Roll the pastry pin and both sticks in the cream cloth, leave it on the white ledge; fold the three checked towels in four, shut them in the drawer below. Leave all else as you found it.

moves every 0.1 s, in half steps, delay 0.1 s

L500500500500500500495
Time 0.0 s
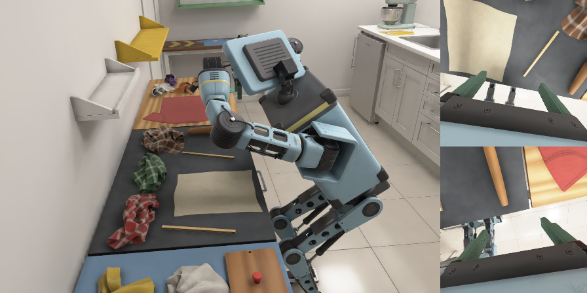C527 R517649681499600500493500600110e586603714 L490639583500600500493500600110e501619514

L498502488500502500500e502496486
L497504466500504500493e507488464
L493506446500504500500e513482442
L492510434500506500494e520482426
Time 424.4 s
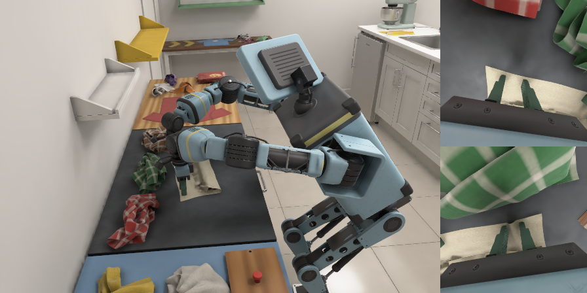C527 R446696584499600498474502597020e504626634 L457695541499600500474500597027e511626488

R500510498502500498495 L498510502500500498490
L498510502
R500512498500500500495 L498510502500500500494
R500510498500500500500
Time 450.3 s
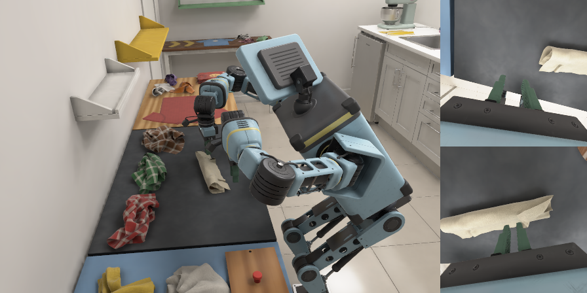C527 R480678582501600498475502597014e511619652 L506666515500600500486500599034e531624442

R471506473 L491474446500506500504
R473506475e489498468 L491476450498504500500
R477508477 L491478456498504500500
R482506484 L493482466500506500500
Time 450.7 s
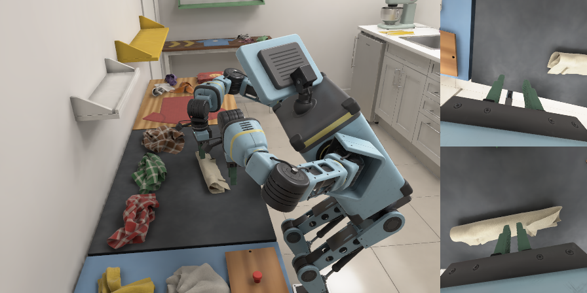C527 R474679576501600498475502597014e508620645 L504660504500600500490500600038e537623436

R486504488 L495488476500506500500
R492502492 L498494488
L500498496
hold
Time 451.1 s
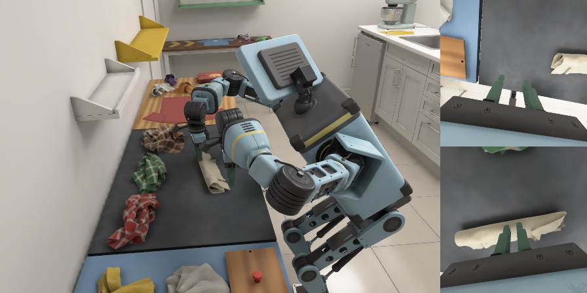C527 R472680574500600498475502597014e507620643 L503659501500600500493500600038e539624434

hold
R504508506
R510516510
R512520514
R512518514
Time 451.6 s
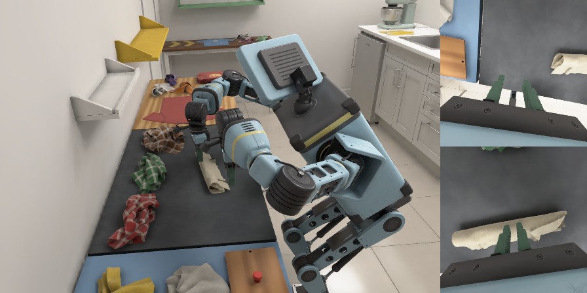C527 R473682576500600498474502597014e508622645 L503659501500600500493500600038e539624434

R510514514
R508510514
R506508514
R506504514
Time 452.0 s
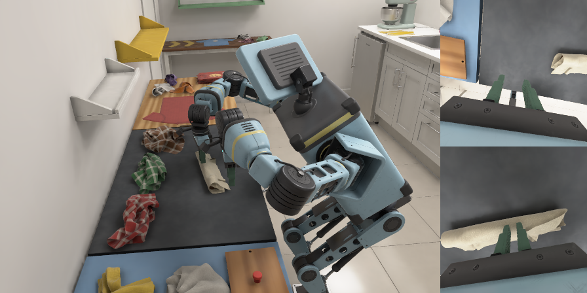C527 R475685579500600498475502597014e508623649 L503659501500600500493500600038e539624434

R508502514
R508500516
R508500518
R510500518
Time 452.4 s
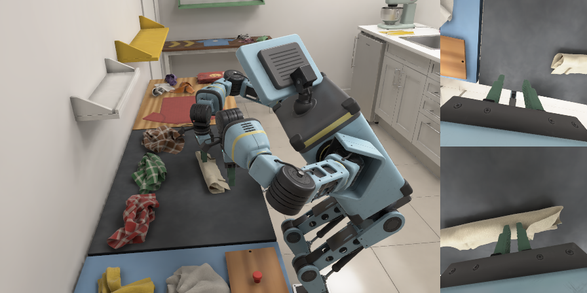C527 R477685582500600498475502597014e510623653 L503659501500600500493500600038e539624434

R510500518
R510500518e510494516
R508502518
R508502516
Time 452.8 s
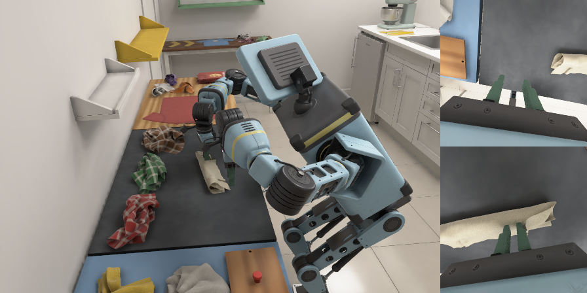C527 R479685587500600498475502597014e512622657 L503659501500600500493500600038e539624434

R508504516
R508504518
R510504518
R510504516
